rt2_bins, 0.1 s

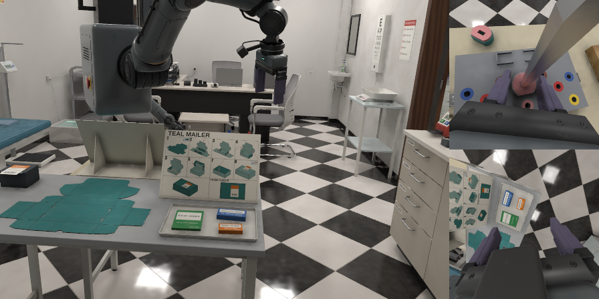R 374 -359 516, 12 19 -97, 2 -98 -19, 94. L 492 603 43, 52 47 -71, 67 -74 0, 48. Base. Camera -249 -1339 681, 43 86 -28, 90 -43 4

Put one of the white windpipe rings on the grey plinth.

0 128 128 128 128 128 128 0 128 128 128 128 128 128 98 128 128 128
